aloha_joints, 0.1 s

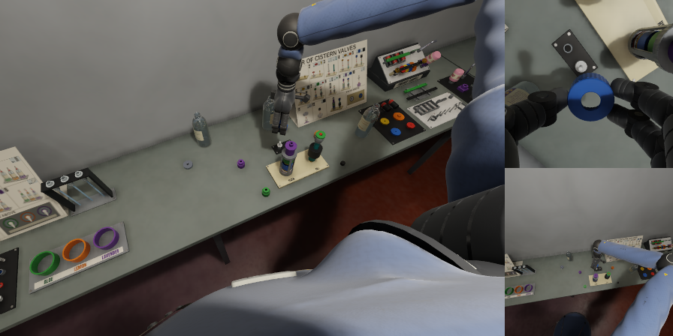R joints 100 51 -124 106 -64 -1 -1, 707 -376 181, 0 -1 -100, -81 59 0, 40, tips 0 -32 176, 15 32 178, -15 30 178. Torso joints 906. Base. Head -21 57. Camera 123 -33 889, 51 -19 -84, -36 -93 0
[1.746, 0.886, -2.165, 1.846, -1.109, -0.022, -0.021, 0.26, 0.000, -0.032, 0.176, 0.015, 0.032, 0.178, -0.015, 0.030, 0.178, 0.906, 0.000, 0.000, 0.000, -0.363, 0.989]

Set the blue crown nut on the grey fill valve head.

[1.753, 0.958, -2.128, 1.903, -1.167, -0.043, -0.192, 0.17, 0.000, -0.027, 0.175, 0.015, 0.028, 0.177, -0.015, 0.027, 0.177, 0.907, 0.000, 0.000, 0.000, -0.360, 0.989]
